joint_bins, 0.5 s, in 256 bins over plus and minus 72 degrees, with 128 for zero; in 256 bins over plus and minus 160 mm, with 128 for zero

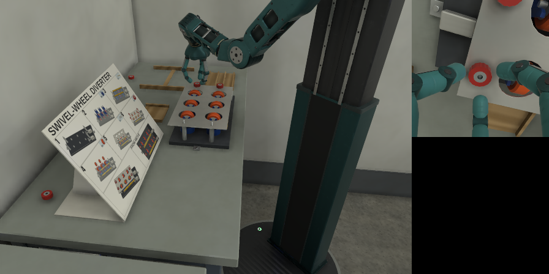R joints 85 32 73 -35 -86 -119, 59 -507 117, 0 -1 -100, 86 50 0, 39, tips 0 -27 153, 25 14 153, -24 14 153. Torso joints 810. Base. Camera 805 467 632, -53 -65 -55, -78 63 1

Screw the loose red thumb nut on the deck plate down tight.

134 119 140 160 153 68 65 128 128 128 128 128 128 128 128 128 128 128 128 128
